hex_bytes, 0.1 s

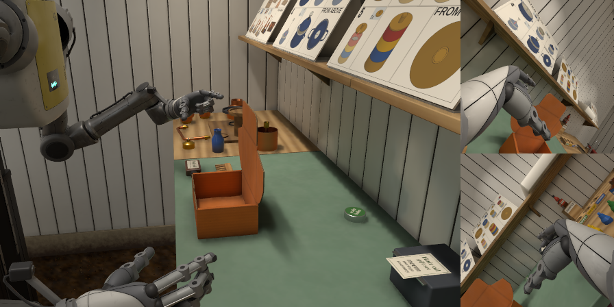R -85 345 496, 52 -8 85, 84 -15 -52, 96, tips 9 -10 133, 22 112 135, 5 92 133, -12 102 132. L -86 264 1121, 31 0 -95, -88 37 -29, 74, tips 9 10 133, 17 -112 134, 6 -47 80, -11 -43 71. Base. Camera 1304, 0 35 94, 100 1 0

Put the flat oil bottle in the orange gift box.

8008008008008008004EB8008008007F57FE7F37FF7E272F8097A56AE8008008008008008004AB800800800800800800800800800800800800800800800
